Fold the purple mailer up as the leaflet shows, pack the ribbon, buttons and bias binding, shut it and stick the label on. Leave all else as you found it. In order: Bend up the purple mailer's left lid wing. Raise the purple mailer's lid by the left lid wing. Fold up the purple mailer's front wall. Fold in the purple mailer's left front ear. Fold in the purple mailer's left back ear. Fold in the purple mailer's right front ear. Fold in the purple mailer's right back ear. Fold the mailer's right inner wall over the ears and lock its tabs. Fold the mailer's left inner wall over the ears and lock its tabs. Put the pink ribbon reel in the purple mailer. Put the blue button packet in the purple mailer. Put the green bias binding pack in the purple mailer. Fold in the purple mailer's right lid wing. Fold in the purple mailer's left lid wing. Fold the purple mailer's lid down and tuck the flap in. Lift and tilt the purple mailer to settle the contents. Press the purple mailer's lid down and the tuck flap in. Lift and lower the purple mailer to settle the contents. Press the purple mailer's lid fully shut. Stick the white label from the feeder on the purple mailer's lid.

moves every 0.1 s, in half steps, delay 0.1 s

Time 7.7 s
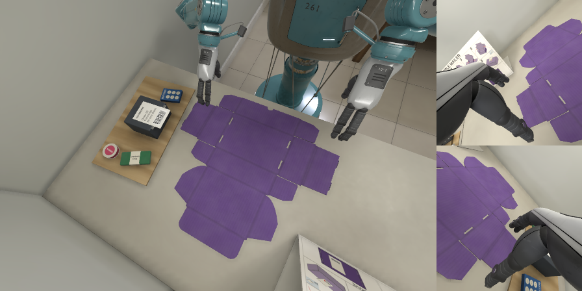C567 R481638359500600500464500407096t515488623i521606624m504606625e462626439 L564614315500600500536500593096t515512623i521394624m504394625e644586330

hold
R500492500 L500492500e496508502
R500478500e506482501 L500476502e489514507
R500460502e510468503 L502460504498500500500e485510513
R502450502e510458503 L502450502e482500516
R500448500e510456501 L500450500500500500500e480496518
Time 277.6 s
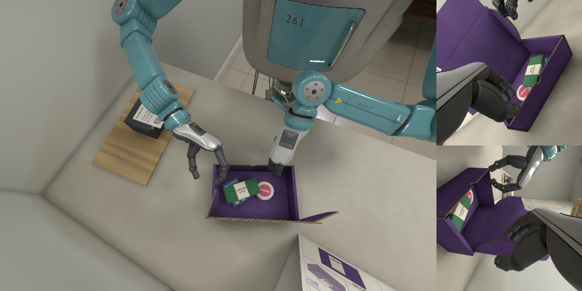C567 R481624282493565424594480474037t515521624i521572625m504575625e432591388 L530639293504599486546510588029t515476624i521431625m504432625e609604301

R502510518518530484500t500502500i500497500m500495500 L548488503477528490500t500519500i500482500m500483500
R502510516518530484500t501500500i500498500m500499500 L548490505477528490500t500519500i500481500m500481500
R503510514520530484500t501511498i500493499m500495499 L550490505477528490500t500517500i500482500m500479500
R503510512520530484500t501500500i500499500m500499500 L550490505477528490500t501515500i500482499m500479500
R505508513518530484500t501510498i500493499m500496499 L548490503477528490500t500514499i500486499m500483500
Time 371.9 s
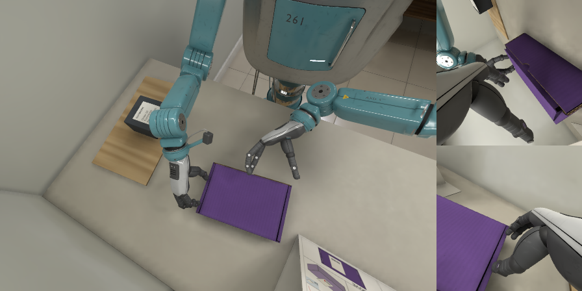C567 R472645275536592487463501407060t514508624i521583626m504583625e471624373 L523633284487529405599495485096t515513623i521395624m504394625e608584292

L505502490507496507500t500494501i500506501m500507500
Rt500501501 L512504483514490517500t500489501i500511501m500512500
L516506479520486526500t500485501i500509500m500513500
Rt500502501 L518504476519484528500t500486500m500512500
L518504476519484528500t500487500i500507499m500512500e530514505
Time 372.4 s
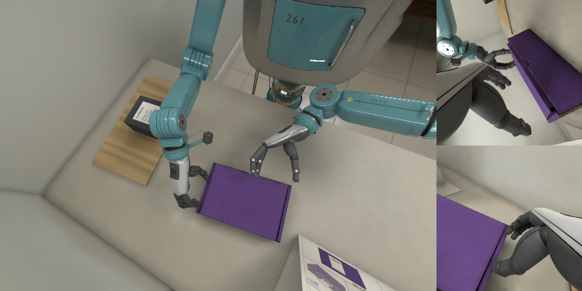C567 R472645276536592488463502407060t514508624i521584625m504583625e471624372 L526634281490538408599510493078t515500624i521407626m504406625e615588293

R506524501502500502500t500502501 L518506476522484526500t500487500i500510499m500512500
Rt500503501i500503501 L516506475522486526500t500486500i500511500m500512500
L518506476519486528500t500495500i500511500m500511500
R504516504500500504500t500504500i500501501 L518504476519484528500t500497500i500505500m500505500
R497506508495502506500i500500501 L518504476522484526500t500498500i500505500m500504500
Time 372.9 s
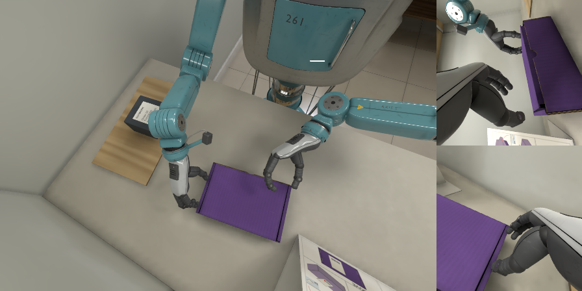C567 R472645276536593488463502407061t515509625i521586626m504583625e471624372 L531635275491553415593534511046t515484624i521421626m504424625e623592295

R493502511489504509500t500504499i500499500 L520504476522484526500i500504500e525506508
R489500513483504510500i500497500 L520504478519484528500t500501500i500501500m500500501e525506508
R489502515483504510500t498503499i500497499 L520504480519486528500t501493499i500506499m500503499e525508510
R491502513483502510500t499499500 L518506480519486528500t500498500i500501500m500501500e525510510
R493502511483502510500t500498500 L518506478519484528500t501493499i500505499m500503499
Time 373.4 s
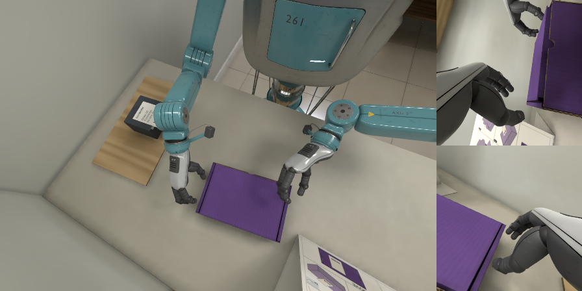C567 R470645278528593477461489408055t515513624i521584626m504583625e471628381 L536637270487566426579552532039t515480624i521426625m504427625e630594298

R493506509483504510500 L518510478522484526500t500501500i500499500m500499500
R495508510483504508500t500498500 L516510479522484526500
R497510510483502508500 L516514479520484526500
R497514510483502508500 L514518481519484528500
R501516508483504508500 L510520483519486528500e507512509
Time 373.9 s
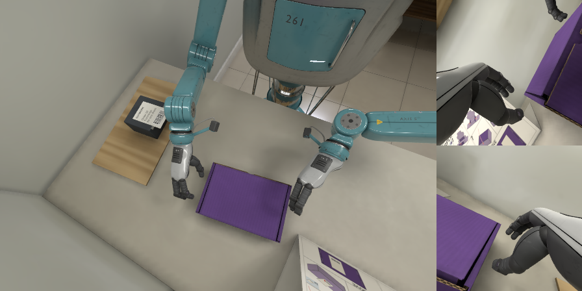C567 R468647280520590462461471412057t515511624i521583625m504583625e474632390 L540640264480575437558561554038t515480624i521426625m504426625e635598301

R503518508483504510500 L506526482520486526500
R503518506485504511500 L504530482520484526500
R503518506485502509500 L501534486521484528500
R501518508483502508500 L499536486521484528500
R501518508483504508500 L497538486520486526500
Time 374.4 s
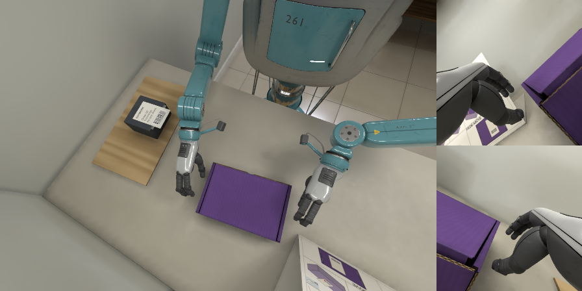C567 R468651282510585448462455419057t515511624i521583625m504583625e480636398 L541648260468579449533560573039t515480624i521426625m504426625e634603304

R503520508483504508500 L497538486520486526500
R508514503489502507500 L495528491514488521500e487516507
R512506497496500504500 L488514501
R517502494 L481502506
R519502494 L481500506
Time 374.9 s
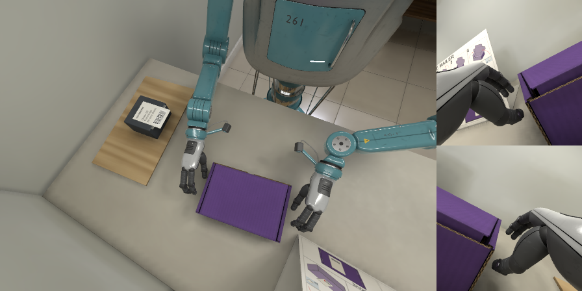C567 R470654282505580440463445425057t515511624i521583625m504583625e486637401 L538655259459579455516555582039t515480624i521426625m504426625e631607306

R519500494 L481500506
R521500494e513500495 L481500506
R515500495e506500497 L485500505
R508500497e504500498 Lt501501501
Re502500498 Li501500501
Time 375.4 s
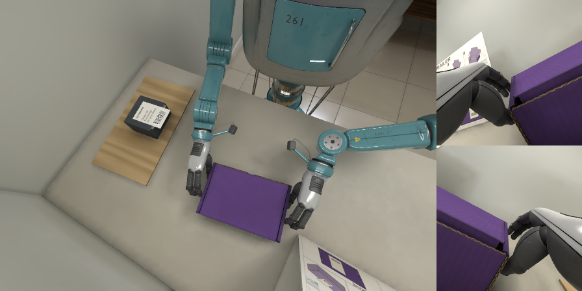C567 R474654281504580440463445425057t512511624i521583625m504583625e488637400 L534654260460579454516555582038t513480624i520426625m504426625e628608306

Rt504499500i501499500
Rt505499501 Lt503502501
Rt506499501 L494500503
R506500497e498500500 Lt504502500
R508494499504500498500t507499501e484498497 L491496505506502501500i502499500
R506482499512500499500e469494491 L491490507514502499500t505502500
R506468501520500498500t508500500e458488478 L489482507522502500500
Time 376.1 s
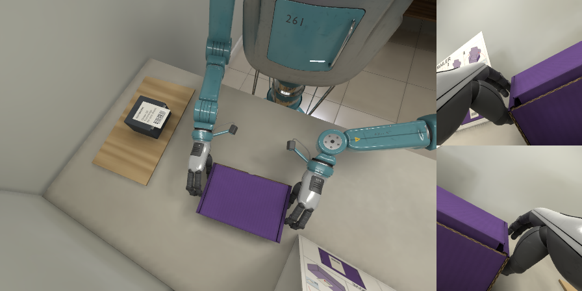C567 R474653281504581442463447423057t512510625i520582625m504583625e484637399 L534654260460581456516553583039t513480624i521426626m504426625e628607305

R504460502528500497500i502500501e455484466 L489476509530502499500
R506456503533500495500t509501500e464482452 L489474511534504499500t505502501
R506456503535502495500 L489474511536504499500t506503501
R506456503537502495500t509501500 L489476511536506499500
R508458503537502495500 L489478509538506500500t506503500
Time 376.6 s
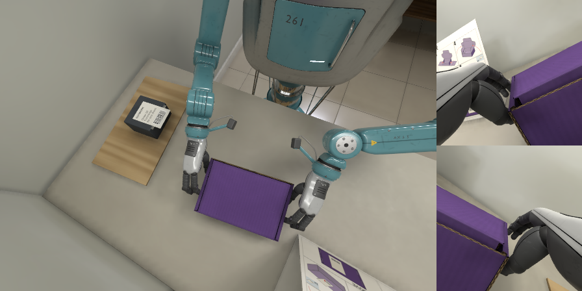C567 R473643283505594466461471413057t513510624i521582626m504583625e475632387 L534649262462590481517527595039t514480625i521426626m504426625e629599300

R508462503537504495500t510501500i501501500 L487480509538506500500
R508464501537504495500e485462426 L487480511536506499500t506503500e490460479
R508466501537504495500e475452429 L487482511536508499500
R506470503537506495500t510501500e480450432 L485484511538508500500t507503500
R506474503535506495500t511501500i500500499e486452438 L485488513536508499500
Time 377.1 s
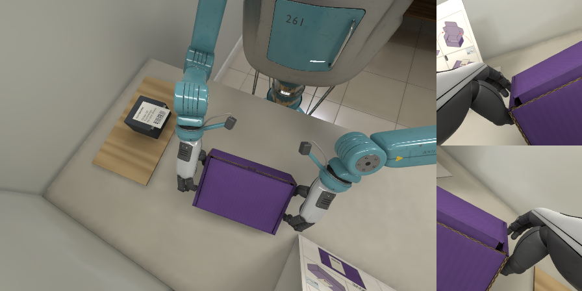C567 R473634285507600499457502410057t514511624i522583626m504583625e470621368 L533645264464592514522494597039t514480624i521426626m504426625e627590295

R508476503530506497500e485452446 L487488511532508501500
R508482501526506498500e490460459 L487490509526506502500
R508488501520504498500t512501500 L487492509520504502500t507503501
R508494501510502497500 L487494507512504501500t508503501i500500499
R508496499504502498500
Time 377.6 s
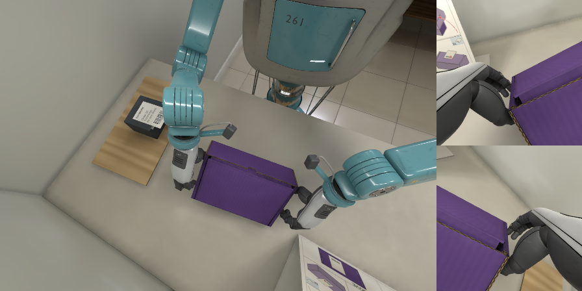C567 R473629287509597522454524415057t514511624i521583625m504583625e468612359 L532644266466587537525471592039t514480624i521426626m504426625e625587294

R508500499
Rt513500500
hold
R508504497492500499500 L491494505496498504500t509503501i501499501
R508510497484498500500 L494494503486496503500
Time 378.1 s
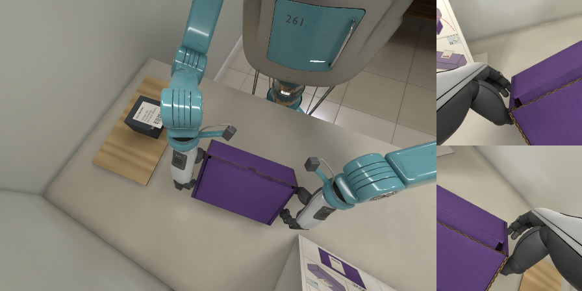C567 R473629287509597523454524415057t514511624i521583625m504583625e468613359 L532644266467587537526471592039t514480624i521426625m504426625e625587294

R508518497474496500500t514500500 L494498501476496504500t510504501i501500501
R509524495468496501500i500499501 L494500501467494505500t510504500
R509528495464496501500 L494502501465494505500
R511530495464496501500 L496504502465496505500t510504500
R511532495462496500500 L494508501465496505500
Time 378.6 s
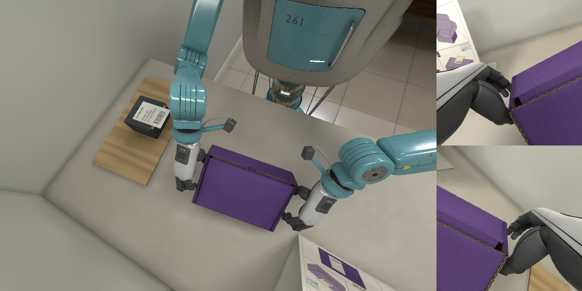C567 R473634285507600498458501409057t514510624i521583626m504583625e466622373 L533645264464592512522496597039t514480624i521426626m504426625e628591296

R511536495462496500500 L494510501463496505500t510504500
R511538495462496500500t514501500 L494512503463496505500
R511538495462498500500 L494514503463498505500t511503500e497534516
R511538493464500499500t514502500 L492516501465498507500e495532516
R511538493466500499500 L492518503467500505500
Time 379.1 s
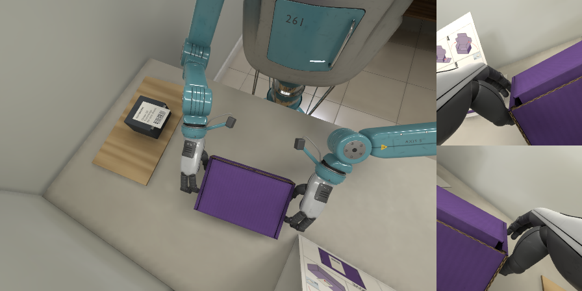C567 R473644283505594466462470413058t515510624i521582626m504583625e469630391 L534649262462590480518528594040t515481624i521426626m504426625e629600300

R513536495468500499500 L492516503471500505500
R513532495472500499500 L491516505475500506500i500499500
R513528495476500498500i500501499 L491516505480500504500
R513524495480500498500 L491514505484502502500
R513518495486500497500t514502500 L489510505488502503500t511502501
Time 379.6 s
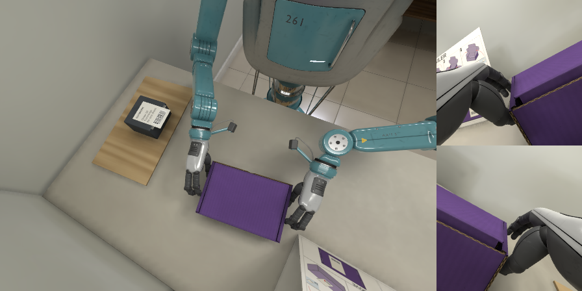C567 R473652281504583444464449422057t515510624i521583625m504583625e475634400 L535653260461582459517550585040t515481624i521426626m504426625e628606304

R512510497490500497500 L489506505492500503500
R502504498 L498504504i501498500
R490500503496502496500 L508502501
R479478510 L514480499502506500500
R470442519 L512444501503512494500i499501500e530458481
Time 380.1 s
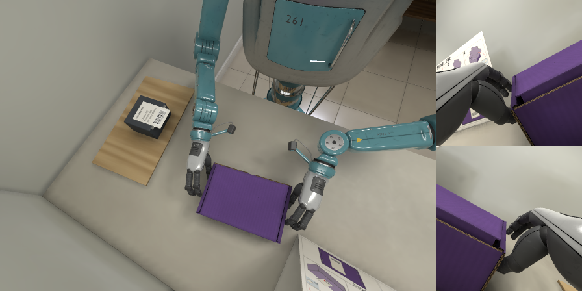C567 R472654282504580440464445425057t522511625i521583625m504583625e474634402 L536654259460580455517554582041t520481625i522425626m504426625e630606305

R467418529 L497424506503518488500t504501500i499501500e523442470
R470412537t494500500 L481434514504524482500t496499500e509442469
R483436531t488499500 L470452519506528480500e497448472
R493472513t488499500 L468462519506530480500t493498500e491450473
R498494502 L468476519506530480500t493498499
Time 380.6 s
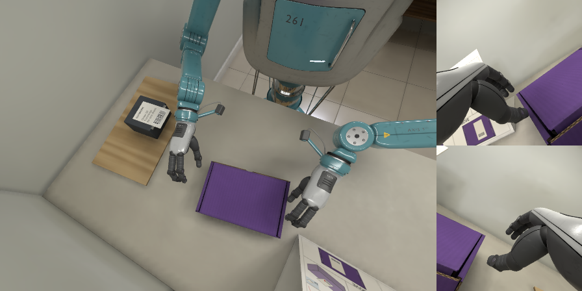C567 R465635289505579439463445425056t520512625i521583625m504583625e464630407 L533639263463587466540548578041t521482625i521426626m504426625e632592297

L466490519506530480500
R500500500 L466498519506528480500
L466500521504528480500
L468502519504530478500
L466502519506530478500
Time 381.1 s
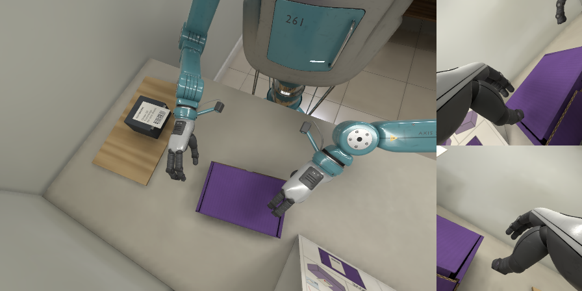C567 R465635289505579439463445425057t516511624i521583625m504583625e464630406 L524637269473594479568534565040t515480624i521426625m504426625e625582292

L466500519506530480500e455448484
L466500521506530480500e451444485
L466500521506528480500e445446489
L466504521506528478500
L466502521506530478500
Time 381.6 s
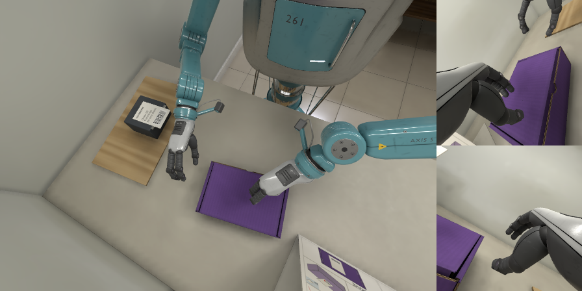C567 R465635289505579439463445425057t516511624i521583625m504583625e464630406 L516638275487599489588517544040t515480624i521426625m504426625e610568289

L466502521506530480500
L474500516503520486500
L489500507503508494500
L500500502
L502500500500500500500
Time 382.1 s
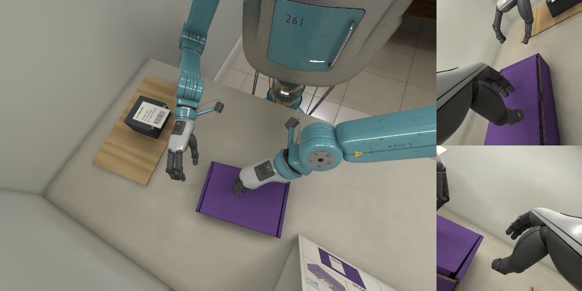C567 R465635289505579439463445425057t516511624i521583625m504583625e464630406 L510638278498600494596504528040t515480624i521426625m504426625e601561290

hold
hold
hold
L500500502
L500498504
hold
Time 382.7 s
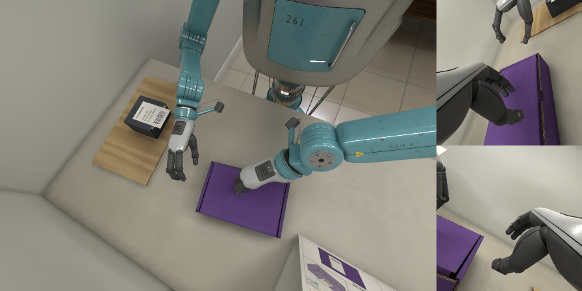C567 R465635289505579439463445425057t516511624i521583625m504583625e464630406 L510638279498600494596504528040t515480624i521426625m504426625e601561290

hold
hold
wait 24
L497514508500498500500
L495528516500494500500
L495530512
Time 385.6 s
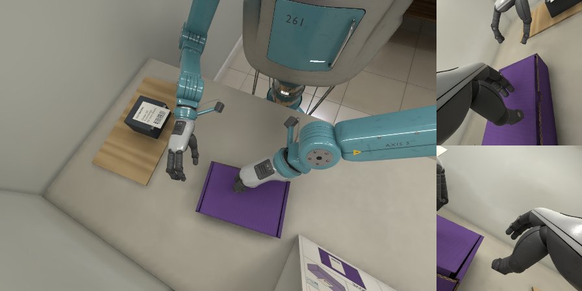C567 R465635289505579439463445425057t516511624i521583625m504583625e464630406 L510641280498600494595504530040t515480624i521426625m504426625e600564290

L498524504e492512501
L500520500
L500518500
L500512500
hold
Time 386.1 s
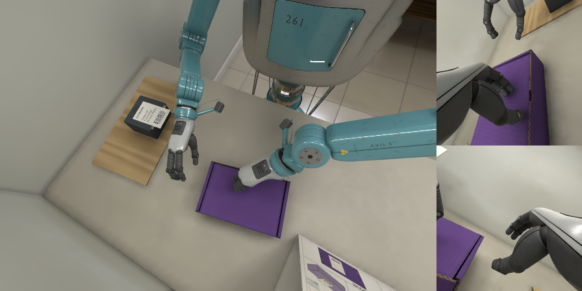C567 R465635289505579439463445425057t516511624i521583625m504583625e464630406 L509645281498600494595504531040t515481624i521426625m504426625e599567290

Lt501500501
hold
hold
hold
Lt501500500
hold
hold
hold
hold
hold
Lt501500499
hold
hold
hold
hold
hold
Lt501499501
hold
hold
hold
hold
hold
hold
hold
hold
hold
Lt501500500
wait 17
Lt501500499
hold
hold
hold
hold
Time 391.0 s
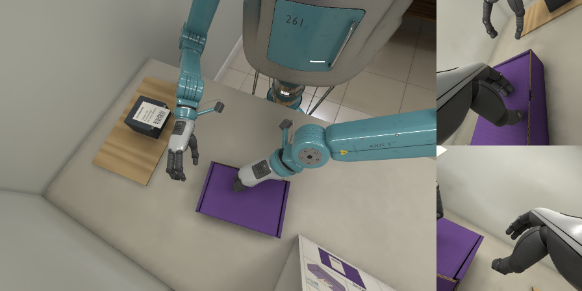C567 R465635289505579439463445425057t516511624i521583625m504583625e464630406 L509645281498600494595504531040t515480624i521426625m504426625e599567290

Lt501499501
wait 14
R499500514499514506500t499504500i500495500m500496500 L500480500t501500500m500499500
R495498530499528512500t499509500i500490500m500491500 L502458496498502500500
R497496536498534516500t499512500i500488500m500488500e579530517 L516458477492512499500t500501500
R495496536498534516500t500503500i500496500m500496500 L532476459486522499500t499501500
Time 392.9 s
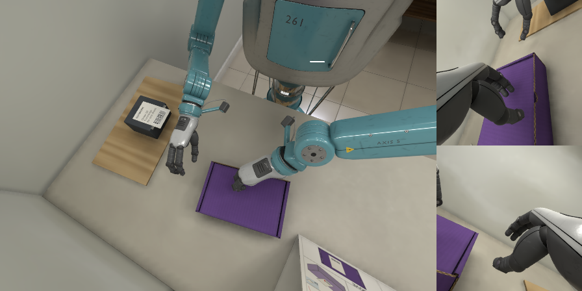C567 R464635294489579439456441432042t515518625i521575625m504575625e475635409 L511639279498600491596504527040t516480624i521426625m504425625e601562290

R495498534499534514500t501508499i500496500m500498500 L537488449482526498500
R495498534499534514500t501500500i500499500m500498500e570514509 L539488447482526500500
R495496534498534516500t500503500i500496500m500495500e550508507 L539488449482526500500e532484499
R493496533498534516500i500499500m500499500e536504505 L539488449482528498500e534494499
R493498533498534516500t501514497i500492499m500497499e528504501 L539490449482528496500
